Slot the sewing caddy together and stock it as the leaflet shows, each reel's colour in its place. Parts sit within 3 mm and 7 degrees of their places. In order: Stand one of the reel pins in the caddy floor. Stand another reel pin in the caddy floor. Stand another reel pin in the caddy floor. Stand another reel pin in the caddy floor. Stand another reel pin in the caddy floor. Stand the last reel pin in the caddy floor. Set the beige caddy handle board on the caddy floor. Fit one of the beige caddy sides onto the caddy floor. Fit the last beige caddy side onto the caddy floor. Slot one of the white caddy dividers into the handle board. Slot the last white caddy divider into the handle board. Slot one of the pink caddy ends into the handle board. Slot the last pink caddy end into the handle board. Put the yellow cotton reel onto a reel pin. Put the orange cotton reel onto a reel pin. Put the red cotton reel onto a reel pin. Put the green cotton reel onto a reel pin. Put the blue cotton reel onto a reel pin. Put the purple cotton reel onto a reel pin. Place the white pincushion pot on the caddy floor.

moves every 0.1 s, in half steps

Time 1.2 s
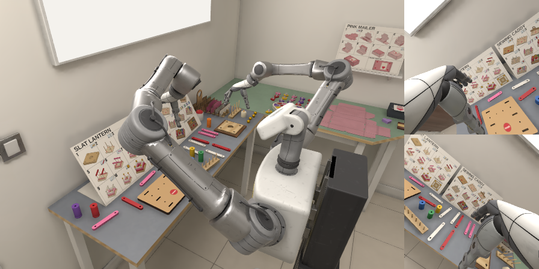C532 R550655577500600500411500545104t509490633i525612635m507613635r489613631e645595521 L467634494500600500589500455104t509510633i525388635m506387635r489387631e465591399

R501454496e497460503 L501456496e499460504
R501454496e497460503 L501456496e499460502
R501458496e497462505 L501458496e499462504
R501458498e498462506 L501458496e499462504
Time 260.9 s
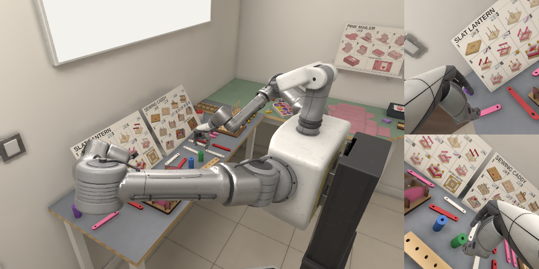C532 R503705553500600500414500551027t514521634i516581636m507547580r489544571e603626574 L410689450499600500586501448024t514477634i517422635m507453580r489457572e449601359

L506498502
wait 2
L502498499
hold
R500506500
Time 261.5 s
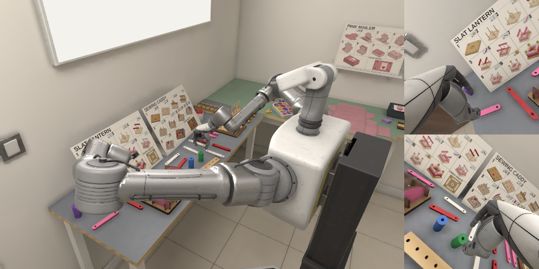C532 R503706553500600500414500551027t514521634i516581636m507547580r489544571e603626574 L411689450499600500586501448024t514477634i517422635m507453580r489457572e449601359

R502522501
R502534501
R502538501
R502534501499500502500
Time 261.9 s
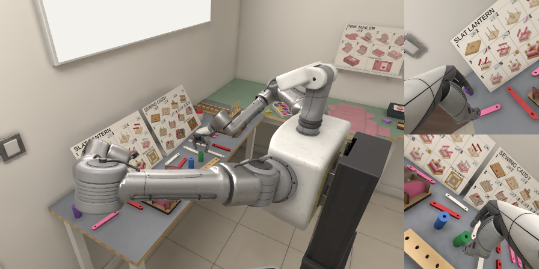C532 R503712554500600500414500551027t514521634i516581636m507547580r489544571e602631573 L411689450499600500586501448024t514477634i517422635m507453580r489457572e449601359

R502528499
R502518501
R502508499
hold
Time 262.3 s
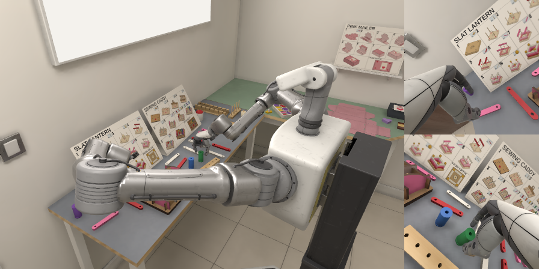C532 R503717554500600500414500551027t514521634i516581636m507547580r489544571e603635573 L411689450499600500586501448024t514477634i517422635m507453580r489457572e449601359

hold
hold
Rt501503500i500496500
Rt501505500i500495500
Ri500495500
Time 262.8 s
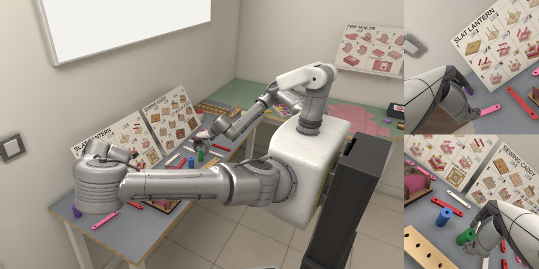C532 R503717553500600500414500551022t514524634i516578636m507547580r489544571e602635573 L411689450499600500586501448024t514477634i517422635m507453580r489457572e449601359

Rt501504500i500494500
Rt501503500i500494500
R502500501t501503500i500494500
Rt500503500i500494500
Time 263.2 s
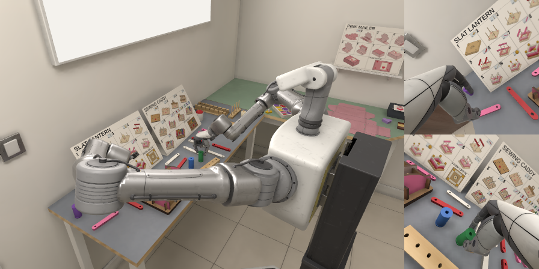C532 R503717554500600500414500551015t515527634i516571636m507547580r489544571e602635573 L411689450499600500586501448024t514477634i517422635m507453580r489457572e449601359

Rt500503500i500494500
R502498499t500506499i501493498
Rt502519495i503482493m500500497r500500497
Rt503531489i505471487
